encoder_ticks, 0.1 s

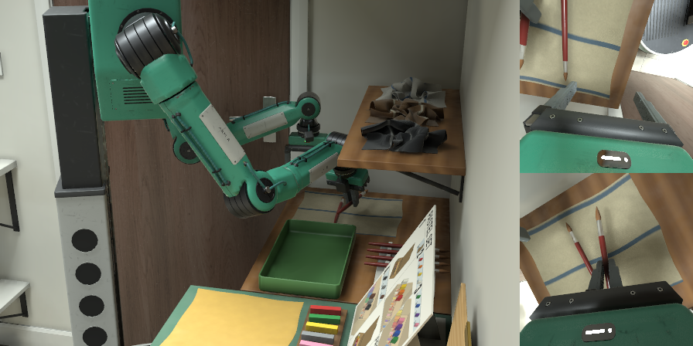R joints 30 6 -47 79 28 -71 -7, 613 38 850, 27 32 -91, 77 -64 0, 10. L joints 11 2 -11 102 4 -112 -99, 514 188 887, 1 0 -100, -94 35 -1, 110. Torso joints 802. Base. Camera 113 -1744 1629, 12 93 -35, 99 -13 -1
2388,2119,1515,2943,2369,1242,1971,10,2175,2070,1924,3208,2098,777,925,110,802,0,0,2048

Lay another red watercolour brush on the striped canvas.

2389,2120,1490,2946,2409,1249,1894,0,2175,2070,1924,3208,2098,777,925,110,802,0,0,2048
